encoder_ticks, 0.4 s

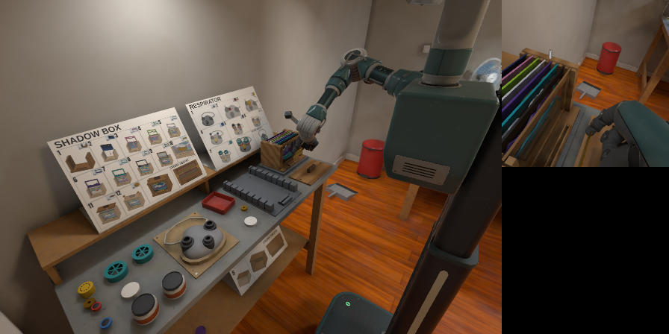R joints 104 33 -130 119 -118 94 11, 494 -184 960, 43 -1 -90, -4 -100 -1, 52, tips 15 1 124, 15 91 126, 6 45 63, -10 42 56, -22 42 51. Torso joints 753. Base. Camera 24 702 1447, 56 -66 -50, -77 -63 -4
3233,2420,568,3401,707,3116,2169,52,15,1,124,15,91,126,6,45,63,-10,42,56,-22,42,51,753,0,0,2048

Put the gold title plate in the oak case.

3142,2497,593,3321,594,3084,2081,37,15,12,125,15,80,126,6,45,63,-11,42,57,-21,41,52,753,0,0,2048
